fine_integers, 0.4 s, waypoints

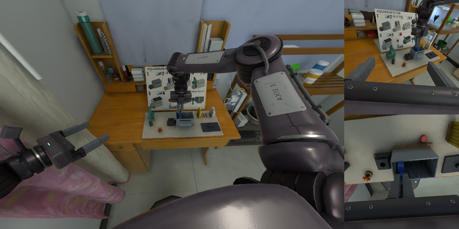R 554 -225 128, -21 6 -98, -29 -96 0, 5. L 422 152 290, 58 -76 -30, -76 -63 14, 110. Base. Camera 129 -25 619, 63 -22 -74, -33 -94 0
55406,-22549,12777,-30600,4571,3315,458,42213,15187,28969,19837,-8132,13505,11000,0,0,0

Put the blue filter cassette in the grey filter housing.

55408,-22574,9376,-30592,4563,3289,35,42237,15176,28953,19845,-8139,13500,11000,-23,-10,3
